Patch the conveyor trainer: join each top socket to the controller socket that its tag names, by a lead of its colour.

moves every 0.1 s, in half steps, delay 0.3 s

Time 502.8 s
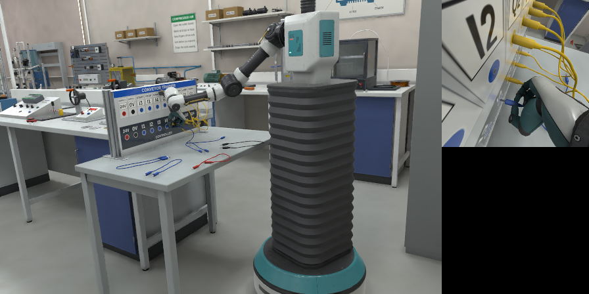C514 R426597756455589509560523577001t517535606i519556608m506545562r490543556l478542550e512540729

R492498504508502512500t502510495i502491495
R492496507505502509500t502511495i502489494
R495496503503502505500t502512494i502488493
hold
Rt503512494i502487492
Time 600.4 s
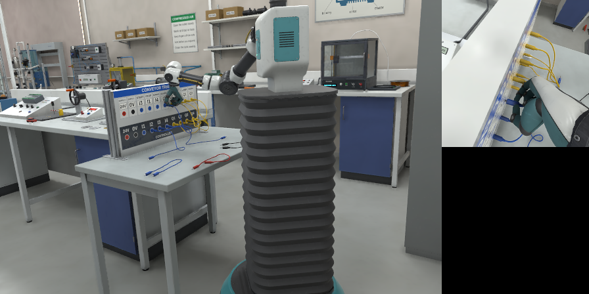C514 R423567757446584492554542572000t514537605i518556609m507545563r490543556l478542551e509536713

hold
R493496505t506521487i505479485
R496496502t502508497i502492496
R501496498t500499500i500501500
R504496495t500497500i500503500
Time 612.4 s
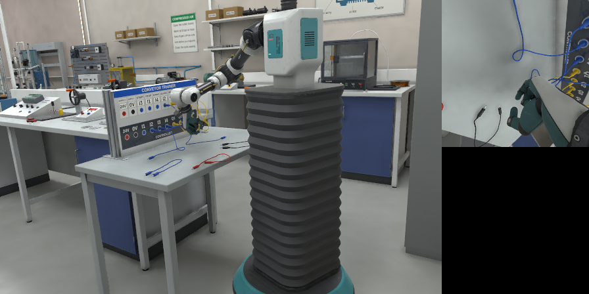C514 R470595713580558517442567546008t517530606i518564608m507543574r490540566l479539559e511525738

R510500516485464480500
R509500515485464480500
R510502513485466480500
R512500514484466482500
R512500514484466482500
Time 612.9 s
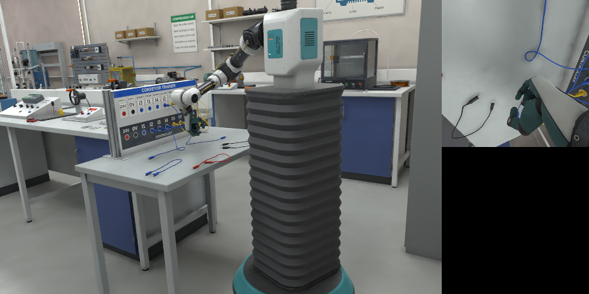C514 R473595718580549535443579520008t517530606i518564608m507543574r490540566l479539559e510522740

R512500514485466483500
R512500514485466483500
R512500514484464482500
R509498515484464482500
R512500514484466482500
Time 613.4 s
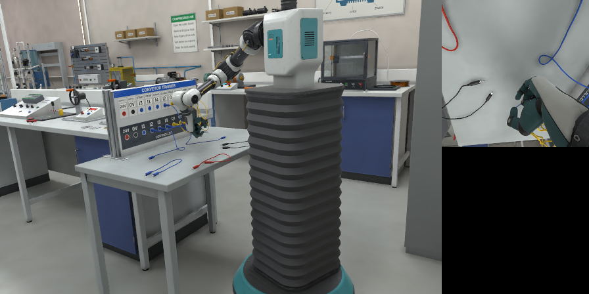C514 R475596723575542551454589494008t517530606i518564608m507543574r490540566l479539559e510520741

R512500514485466480500
R513500516484466479500
R512500514484466479500
R512500517482466481500
R512500517482468481500
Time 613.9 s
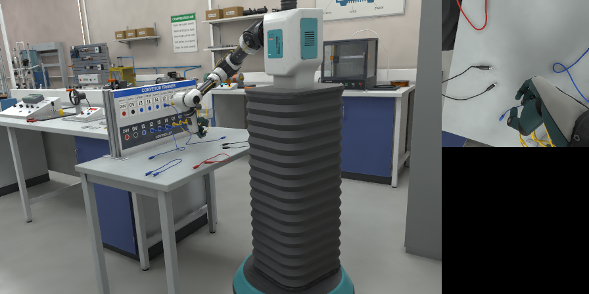C514 R477596727564539566473592472008t517530606i518564608m507543574r490540566l479539559e510518742

R512500517482468481500
R512500517484468479500
R512500517482466481500
R512500517482468481500
R512498517482468481500
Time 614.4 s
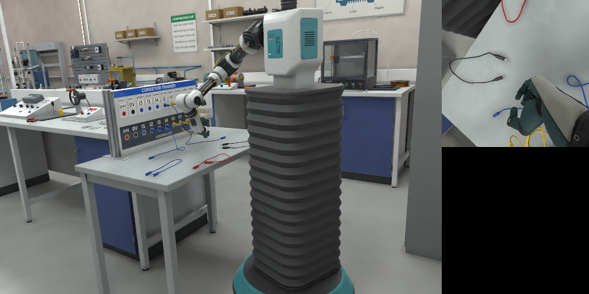C514 R479597732551540576498589455008t517530606i518564608m507543574r490540566l479539559e510515743

R513500516482468478500
R512498517482468478500
R512500517482470478500
R511498519481470479500
R513500518479470478500
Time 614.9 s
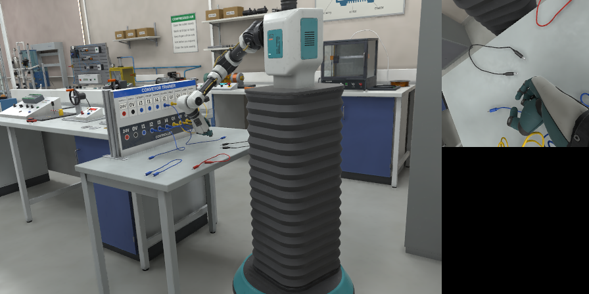C514 R481598737536544582526580446008t517530606i518564608m507543574r490540566l479539559e510512744

R512498520479470478500
R512498520480472476500
R512498520479472478500
R515500520476474476500
R515500523476474476500
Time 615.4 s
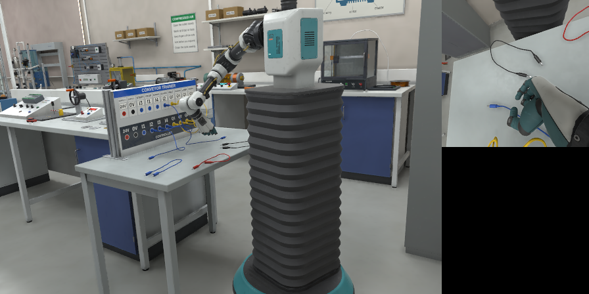C514 R483599742524552582554563444008t517530606i518564608m507543574r490540566l479539559e509510745

R515500523474476474500
R516500525473478476500
R513500528472482477500
R512502533469484478500
R514508537465492480500
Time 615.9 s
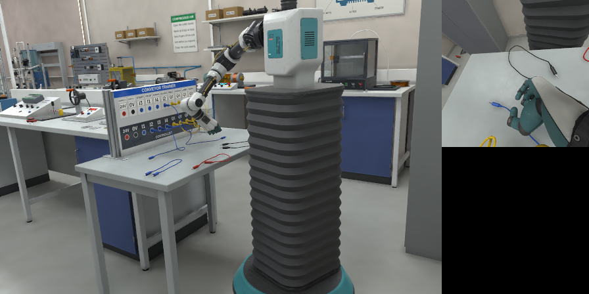C514 R486601747518563576576540449008t517530606i518564608m507543574r490540566l479539559e509508746

R515512538463500483500
R515516538462512490500
R512518536465518495500
R511518527473518501500
R510516516482516503500
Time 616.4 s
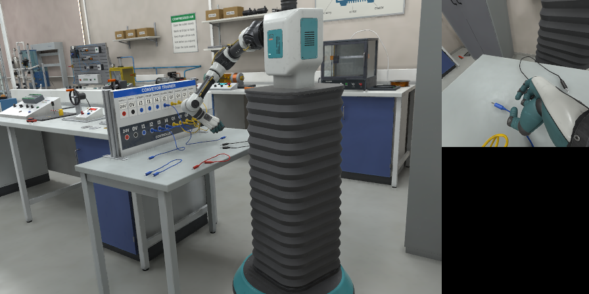C514 R489603755523577559586512450008t517530606i518564608m507543574r490540566l479539559e508506746

R508508506490510502500
hold
R500496497
hold
hold
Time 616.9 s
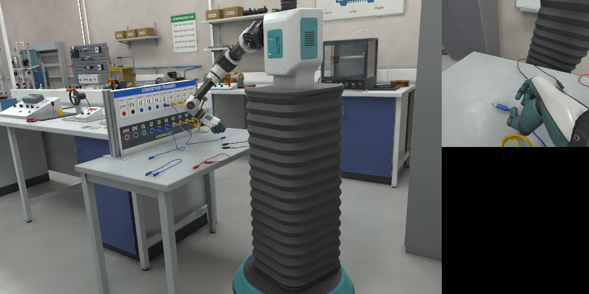C514 R492609760530587538578500438008t517530606i518564608m507543574r490540566l479539559e510510745

hold
R505506507
R509518515
R512532520500502500500
R513536518
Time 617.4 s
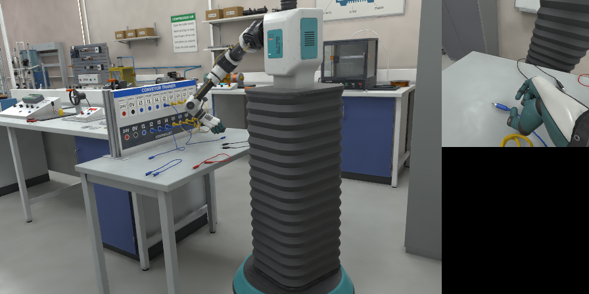C514 R492609760530587538578500438008t517530606i518564608m507543574r490540566l479539559e510511745

R512536514
R510532510
R506524505
R506516502
hold
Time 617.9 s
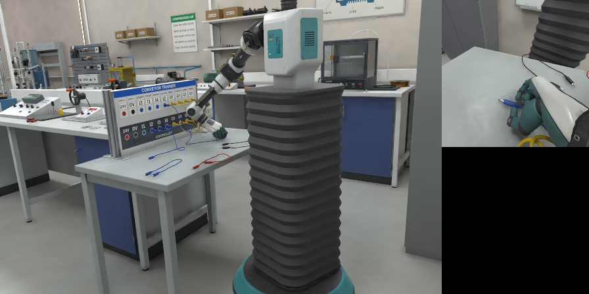C514 R494617765531587537578500437008t517530606i518564608m507543574r490540566l479539559e514523741

hold
hold
Rt500504501i500496501
R503502497
Ri501496501
Ri501495500
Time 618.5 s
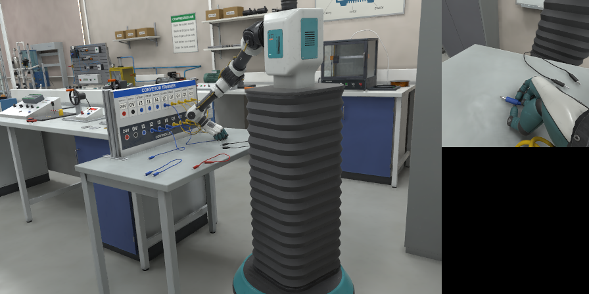C514 R495620766531587538578500437008t518531605i518564607m507543574r490540566l479539559e514528738

Rt499502500
R503502497t499498500i500498500
Rt499502499i500497499m500500499r500500499
Rt500507496i501493496m500500497r500500497l501501498
Rt501511495i502490495
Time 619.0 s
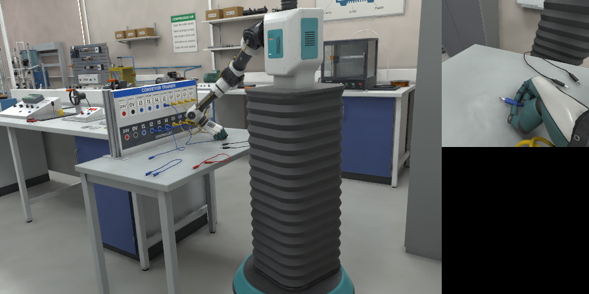C514 R495620766531587538578500437001t518534606i519558608m507543574r490540566l479539559e514528737

Rm500500497r500500497l501500497
Rt501510496i502490496m500500497r500500497l501500497
Ri501489495m500500497r500500497
Rm500500497r500500497l500500498
Rm500500497r500500497l500500498
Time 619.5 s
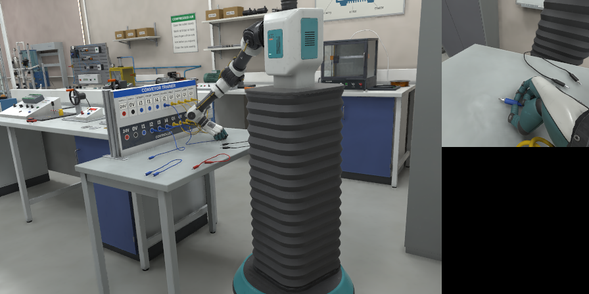C514 R495620766531587538578500437000t519536605i520557607m507543571r490540563l479539557e514528737

hold
Rm500500497r500501497l500501498
hold
hold
R503494497i500489493m500501498r499501499l500501499
R503486497
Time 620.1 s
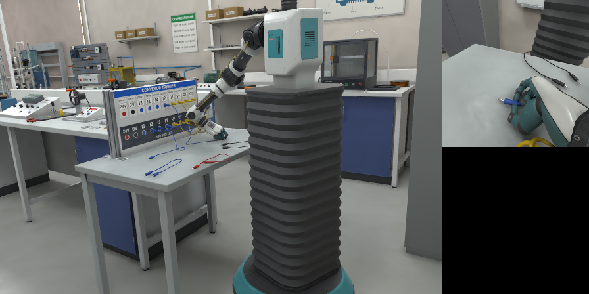C514 R495620766531587538578500437000t519536605i521557608m507544565r491540558l479540553e514528737

R500474497
R495464496t501507496i496492495r500501499l500501499
R496466492507494501500t502504498i495495497m500501500
R500472490512486502500r500502499
R500472487516474503500i499496498
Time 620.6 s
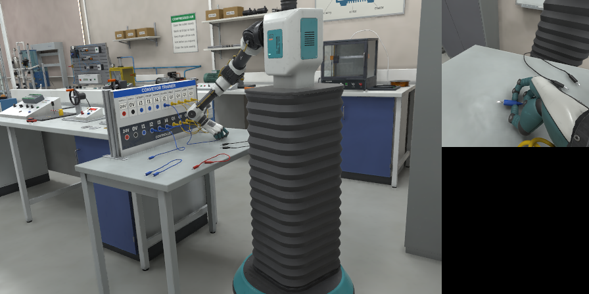C514 R495618766531587538578500437000t517535606i525556607m507544563r490541557l478541552e515526739

R496468489516468503500
R490464487514464501500
R490462487510462500500
R488460483511460499500
R489458478513464497500
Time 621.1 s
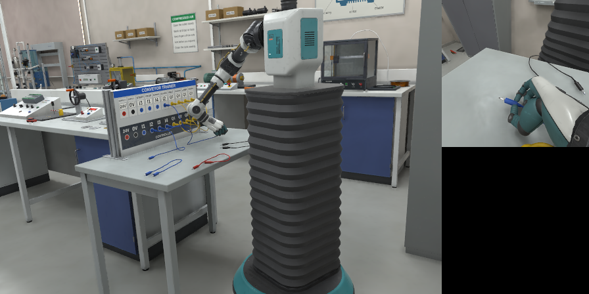C514 R494612765521583551587507452001t519535606i519557607m507545563r490543556l478542551e514514745

R484460469519474505500
R477464461523486513500
R473472457525502520500
R473476460524516522500
R473480463521526522500
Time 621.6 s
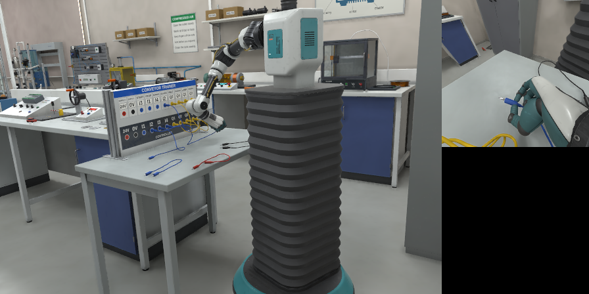C514 R490603760504577564597512478001t519535606i519557607m507545563r490543556l478542551e508502747

R475480464521530522500
R476480466518532519500
R479480465517532517500
R480480468516534515500
R482484468516534515500
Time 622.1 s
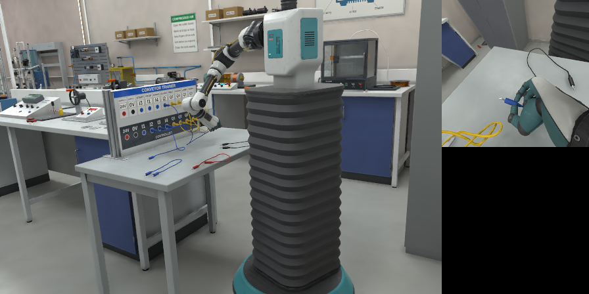C514 R484599753502565576590531470001t519535606i519557607m507545563r490543556l478542551e507504746

R481484469516536513500
R481486469514538511500
R483486471512538510500
R483486473511538509500
R484488475508540506500
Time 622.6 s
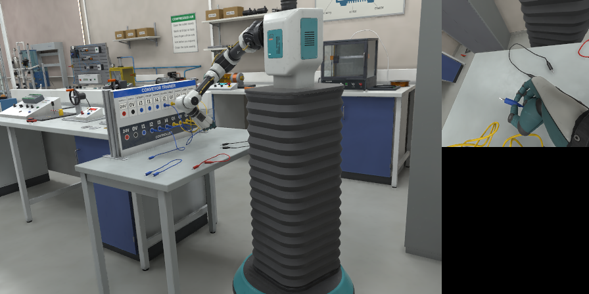C514 R479595745519555581572549450001t519535606i519557607m507545563r490543556l478542551e508510744

R484488479507540503500
R487490482506540502500
R488492483507538501500
R490492487506530499500
R492494488503524500500
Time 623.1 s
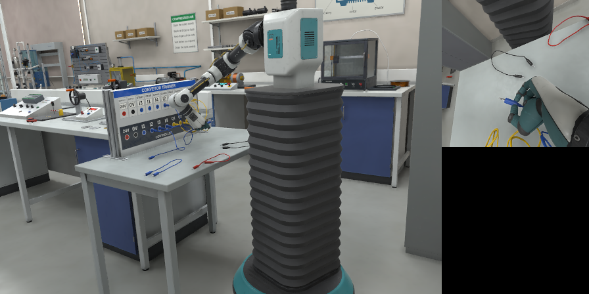C514 R476592739541551575550556434001t519535606i519557607m507545563r490543556l478542551e506515741

hold
hold
hold
hold
hold
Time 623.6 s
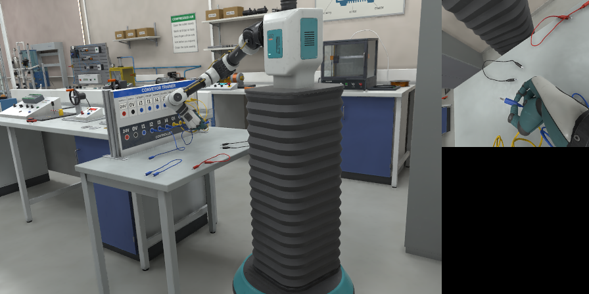C514 R474592736556549567536558427001t519535606i519557607m507545563r490543556l478542551e504518739

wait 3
B500504496
B501516485
R505494497 B502532471
B502546460
B502551455
R505490494502500501500 B502549457
B502538466
